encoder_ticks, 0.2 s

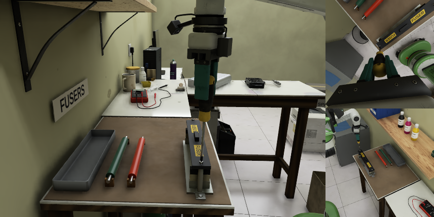R joints -96 77 80 105 -79 -102 -160, 647 304 254, 1 0 -100, -44 -90 -1, 31. Torso joints 423. Base. Camera 698 876 398, 7 -95 -31, -100 -7 0
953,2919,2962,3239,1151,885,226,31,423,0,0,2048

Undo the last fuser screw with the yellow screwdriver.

950,2956,2987,3237,1119,917,419,22,423,0,0,2048
